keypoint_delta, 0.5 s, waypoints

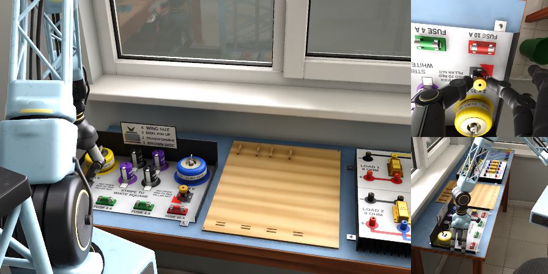R -387 800 1133, -4 100 0, -98 -4 20, 21, tips 0 -23 175, 30 95 176, 0 21 178, -30 96 176. Base. Camera 841, -2 52 85, 100 4 0

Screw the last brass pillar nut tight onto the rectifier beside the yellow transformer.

R470493492498501498481496502t500496500i500502499m500503500r500502499 B500500500
